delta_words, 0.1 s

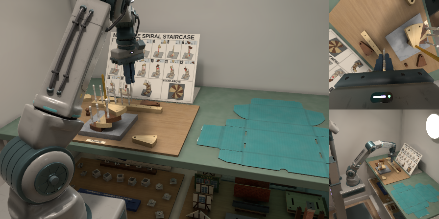R -139 355 981, 0 100 0, -72 0 -70, 6. Camera 511, -1 44 90, 100 3 0

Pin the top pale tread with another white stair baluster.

R left 9 up 21 near 39 ccw 15 close 1
